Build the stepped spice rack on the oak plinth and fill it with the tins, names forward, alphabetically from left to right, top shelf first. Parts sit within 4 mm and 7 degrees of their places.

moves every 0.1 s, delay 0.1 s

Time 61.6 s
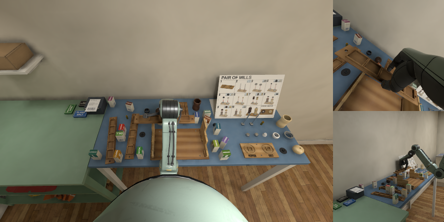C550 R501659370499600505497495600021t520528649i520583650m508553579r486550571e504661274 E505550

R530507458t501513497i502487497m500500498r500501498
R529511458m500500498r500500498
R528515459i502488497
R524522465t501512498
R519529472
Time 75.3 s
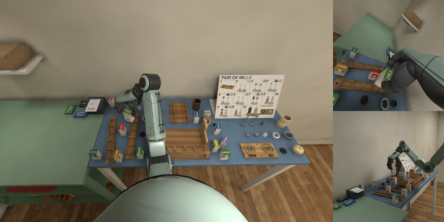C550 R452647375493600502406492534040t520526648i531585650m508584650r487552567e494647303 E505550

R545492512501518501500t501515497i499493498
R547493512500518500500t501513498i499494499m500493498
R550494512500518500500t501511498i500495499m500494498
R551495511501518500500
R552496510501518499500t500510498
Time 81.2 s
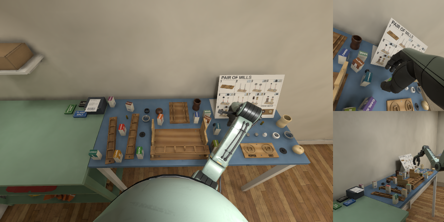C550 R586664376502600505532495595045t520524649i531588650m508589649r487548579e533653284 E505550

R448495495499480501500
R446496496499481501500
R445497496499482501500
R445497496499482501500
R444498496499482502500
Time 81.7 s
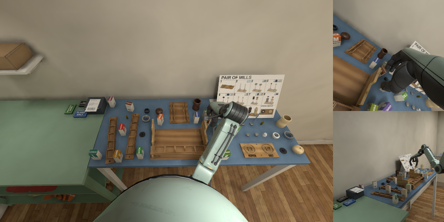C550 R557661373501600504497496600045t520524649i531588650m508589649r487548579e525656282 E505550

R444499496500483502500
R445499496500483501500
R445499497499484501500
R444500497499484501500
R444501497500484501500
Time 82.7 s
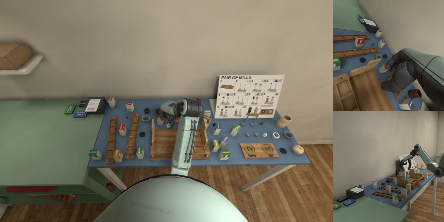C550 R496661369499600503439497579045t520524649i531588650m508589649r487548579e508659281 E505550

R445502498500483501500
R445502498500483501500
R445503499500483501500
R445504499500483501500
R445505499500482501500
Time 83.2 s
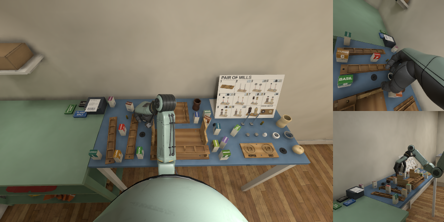C550 R469662368498600502419497558045t520524649i531588650m508589649r487548579e501658285 E505550

R446505499500481501500
R448506500500481501500
R451507500500482501500
R454508500500481501500
R458509500500481501500
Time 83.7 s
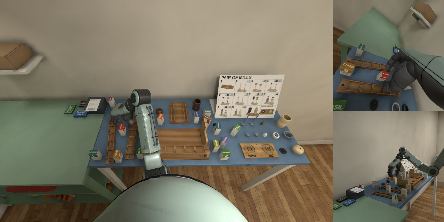C550 R439665367498600501404498527045t520524649i531588650m508589649r487548579e491653292 E505550

R462510500500481501500
R465512500500482501500
R466518501500483501500
R470526501500485501500
R482536501500491501500
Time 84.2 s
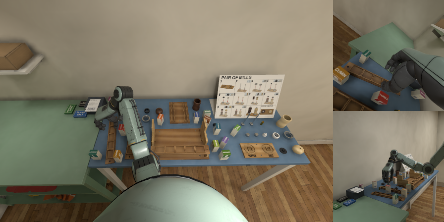C550 R416673367498600499401497488045t520524649i531588650m508589649r487548579e479645302 E505550

R494544500501496501500
R500539500
R501528500
R501515500
hold
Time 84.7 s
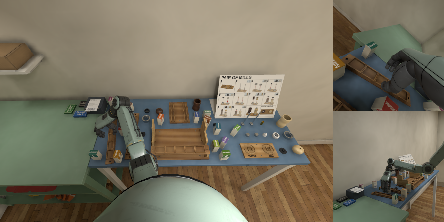C550 R413692367497600499402497482045t520524649i531588650m508589650r487548579e479646300 E505550

hold
R501500500
hold
R500500500
hold
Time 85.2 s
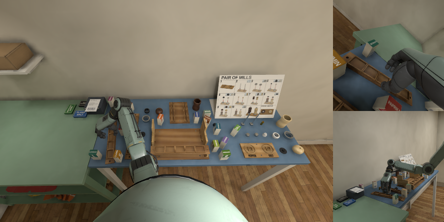C550 R413693367497600500402497482045t520524649i531588650m508589649r487548579e479647300 E505550

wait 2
R500507499
R500514499
R500517499
R500515500
R500512500
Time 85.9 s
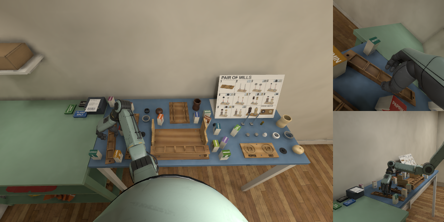C550 R413698366497600500402497482045t520524649i531588650m508589650r487548579e479647299 E505550

R500508500
R500506500
R500504500
hold
hold
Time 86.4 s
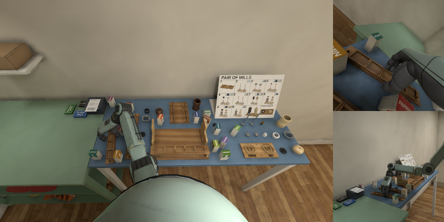C550 R413702367497600500402497482046t520523649i531588650m508589649r487548579e479647299 E505550

Rm500499500
Rm500495500
hold
Rt500502500m500501500
Rt500509499i500497500m500499500r500500499
Rr500501498
Rm500497500
R500500499i500497499m500497499r500500498
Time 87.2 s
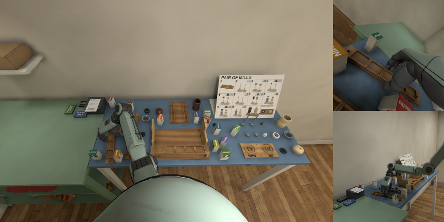C550 R413702367497600500402497482044t519525649i531587650m508588650r487549578e479647299 E505550

Rt501506499m500496499
R500501500t501506499i500497500r500500499
R500500500
Rt501506499i499496500m500496499r500500499
R500500500t501507499i499496499m500495499r500500499
R500499500t501509499i499495499
hold
R500498500t501511498i500495499m499494498r500501499
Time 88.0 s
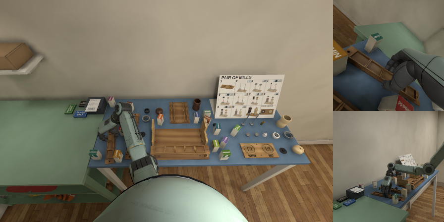C550 R413701366497600500402497482037t520529648i530584650m509586650r487549576e479647299 E505550

R501495500t501512497i500494499m499492498r500501498
R501485500t501513497i500493499
R500474500t501514497m500491498
R500462500500501500500t501515496i499492498m500491497r500500499
R502455499499503500500t501516496
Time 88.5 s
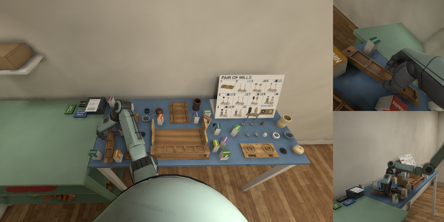C550 R413693366497600500402497482036t520529648i531584650m508585650r487550574e479647299 E505550

R507457497499509500500t501517496i499492498m499490496r500500499
R512464495500514500500t502518496
R517471493500517500500t502519495i499491498m499489496r500500499
R519476492500518500500t502521495
R522479491499518500500
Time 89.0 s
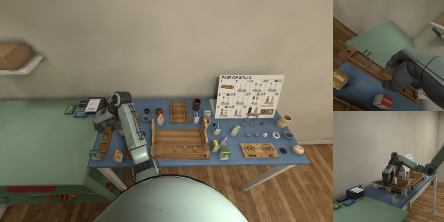C550 R419672364496600501400496506036t519529648i531583650m508585650r487550572e483651293 E505550

R525480491499519500500t502522494i499490498m500488496r500500499
R529482491500519500500t502523494i499489498m500487496r500501499
R532483490500518499500t503524493
R536484490499518499500t503525493i499488497m499486495r500501499
R539486491499518499500
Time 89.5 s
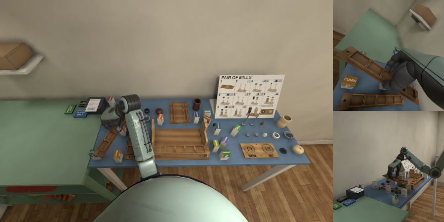C550 R435662359496600502409496541036t519530648i531583650m508585650r487551571e491657284 E505550

R542489492500519499500t503527492i498487496m499485494r500500499
R545490493500519500500
R548491493499518500500t504529491i499486496m500484494r500500499
R550493495499518499500
R551496497499518498500t504531491m499483494r500500499
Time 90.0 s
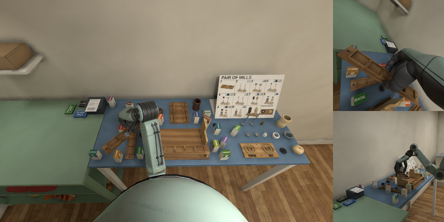C550 R457656355496600503427495568036t519530648i530583650m508585650r487551570e497660276 E505550

R552498498500518499500
R553500500500519499500t504533489i498485496m499482493r500501499
R553501502499519499500
R552504503499518499500
R551506506500519498500t505532490r500500499
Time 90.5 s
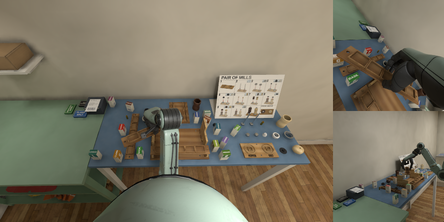C550 R486655354497600503456496590035t519530648i531583650m508585650r487552568e504662270 E505550

R547508507500519498500
R544511508500518499500
R541516509499516499500t504530490i498486496
R535521509500514499500m499483493
R522526507500509499500i498486497
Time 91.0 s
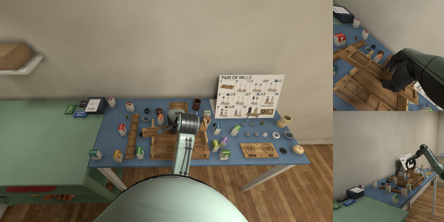C550 R513661359498600503492497600035t519530648i531583650m508585650r487552568e508663265 E505550

R509530503
R502527501
R500521500
R500511501501500499500
R500504500t504529491
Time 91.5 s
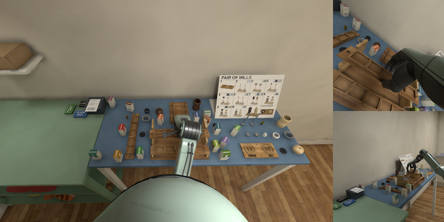C550 R518675360499600503497497600035t519530648i531584650m508586650r487552568e506665258 E505550

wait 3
Rt504528491
hold
hold
R501501500500501499500
R501503500500502498500
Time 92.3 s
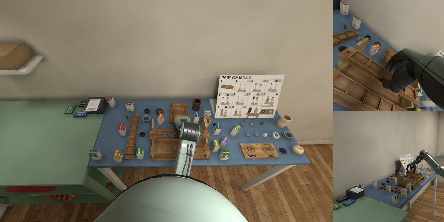C550 R518675360500600504498496600035t519530648i531584650m508586650r487552568e506665257 E505550

R500503500
R499503500
R500504500
R500504499
R500503499
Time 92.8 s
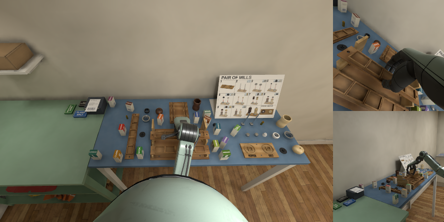C550 R518677360501600504499496600035t519530648i531584650m508586650r487552568e505665255 E505550

R500504500
R500504500
R500504500
R500504500
R500503500
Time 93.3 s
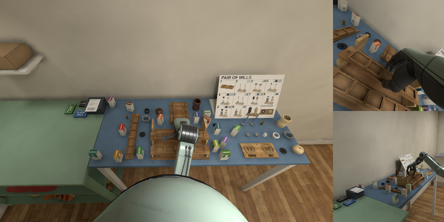C550 R518680360501600504499496600035t519530648i531584650m508586650r487552568e505665254 E505550

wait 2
R500502500t502515497i499493498m500491497
Rt501500500i500499500m500499500
Rt500499500i500501500m500501500
Rm500501500
R500501500t500499500i500501500m500502500
Ri500501500m500502500
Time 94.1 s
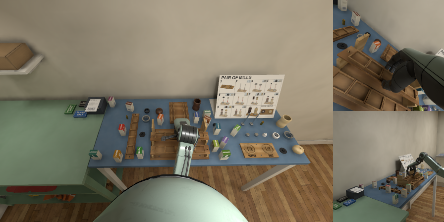C550 R518680360501600504499496600040t519528648i531586650m508587650r487552568e505665254 E505550

Rt500495500i500505500m500505500r500500501
Rt500492500i500507500m500505500r500498505
Rt501491500m500503499r500497508
Rt501496500i500501499m500500499r500497508
Rt500500501i500499500m500499500r500499506
Rt500502500i500498500r500500504
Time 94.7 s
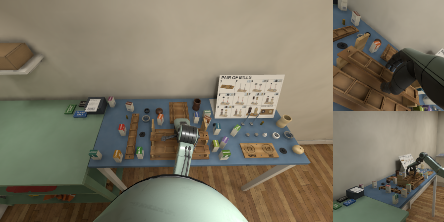C550 R518680360501600504499496600053t520520648i531592650m508592650r487549575e505665254 E505550

hold
Rt500501500
R500499500r500500501
hold
R500499500
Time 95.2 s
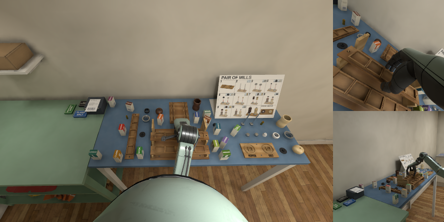C550 R518680360501600504499496600050t520522649i531591650m508591650r487548580e505665254 E505550

R500498500
R499492500500499500500
R497482501500498500500
R491477502500494500500
R483479504499487500500
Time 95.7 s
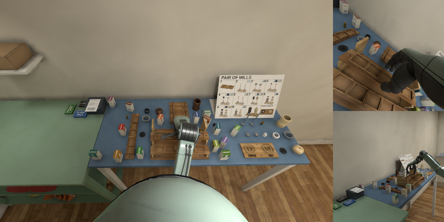C550 R516673360501600504494496600050t520522649i531591650m508591650r487548580e506664258 E505550

R477483505499483500500
R474485506500482501500
R470487507500482501500
R467489508499482501500
R464490509499482501500
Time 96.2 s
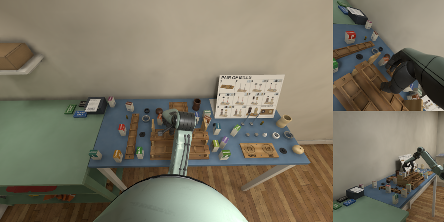C550 R500665364500600504461497592050t520522649i531591650m508591650r487548580e507662270 E505550

R461491509500481501500
R458494509500481501500
R457496509500482501500
R456498510500482501500
R455500511500482501500
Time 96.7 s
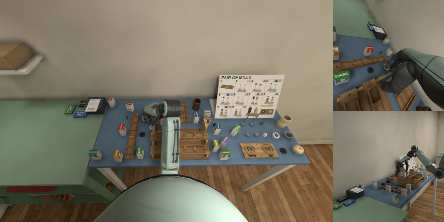C550 R477662368499600503431497572050t520522649i531591650m508591650r487548580e503659281 E505550

R455503511500482501500
R456505510500482501500
R458507510501482501500
R459509509501482502500
R461512509500482502500
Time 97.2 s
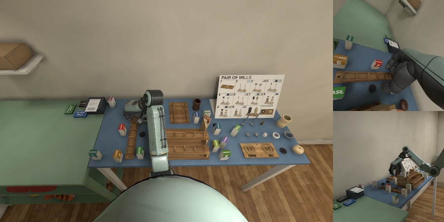C550 R453665374497600502410497544050t520522649i531591650m508591650r487548580e496654292 E505550

R464513509500482501500
R467514508500482501500
R471515507500482502500
R475517506501483502500
R477520505501484501500
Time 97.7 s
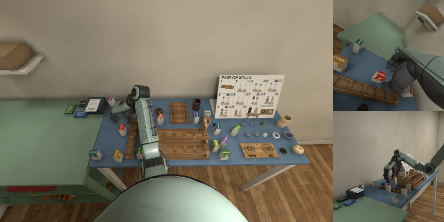C550 R435673377495600500401495510050t520522649i531591650m508591650r487548580e489648301 E505550

R484521504500488501500
R492520502500494501500
R498516500
hold
hold
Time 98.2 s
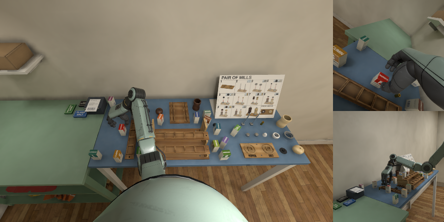C550 R430682378495600499400495498050t520522649i531591650m508591650r487548580e487646304 E505550

R501500500
hold
hold
hold
R500507500t500504500i500496500m500496500
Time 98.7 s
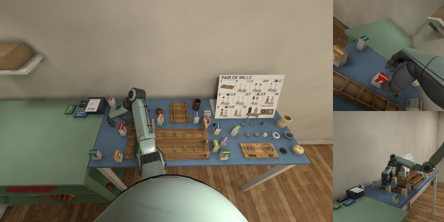C550 R430682378494600500400494499050t520522649i531591650m508591650r487548580e487646303 E505550

R500515500t500507500i500493500m500492500
R500519500t500510500i500490500m500490500
R500517500t500510500i500495500m500494500
R500511500t500504500i500494500m500494500
R500505500t500504500i500496500
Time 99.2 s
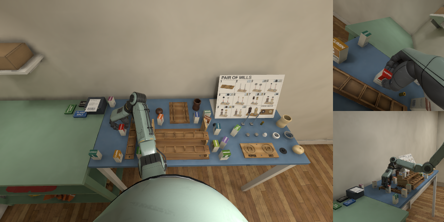C550 R430690378495600500400495499029t520533649i531581650m508581650r487548580e487647302 E505550

R500502500t500506498i499496499m500496498r500500499
Rt501517495i499493498m499493497r500500497
Rt502522493i499490497m499491496r500500496
Rt502519495i499491498
Ri499490497m500490497r500500497
